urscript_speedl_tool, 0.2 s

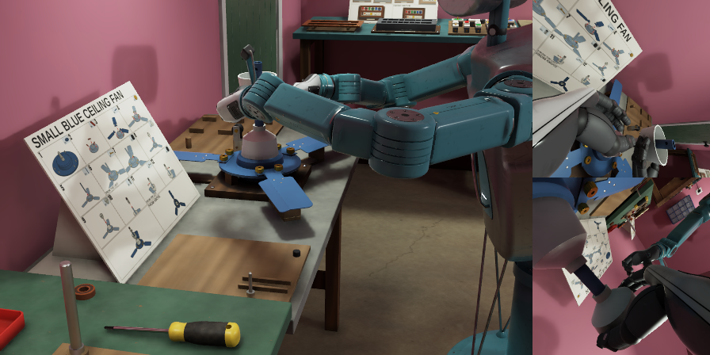R -23 380 1564, -97 -20 14, -14 -2 -99, 74, tips 15 1 124, 24 89 125, 6 91 125. L -51 361 1424, 23 0 97, 80 -57 -19, 17, tips 15 -31 124, 24 -63 125, 6 -63 126. Base. Camera 616, -1 36 93, 100 2 0

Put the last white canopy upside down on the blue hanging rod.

speedl(in_tool([0.110, -0.006, -0.026, 0.00, 0.00, 0.00]), a=5) # right
rq_move(97) # right
set_thumb([0.000, 0.000, 0.000]) # right
set_index([0.000, 0.000, 0.000]) # right
set_middle([0.000, 0.000, 0.000]) # right
speedl(in_tool([0.000, 0.000, 0.000, 0.00, 0.00, 0.00]), a=5) # left
rq_move(212) # left
set_thumb([0.000, 0.000, 0.000]) # left
set_index([0.000, 0.000, 0.000]) # left
set_middle([0.000, 0.000, 0.000]) # left
set_base([0.000, 0.000, 0.00])
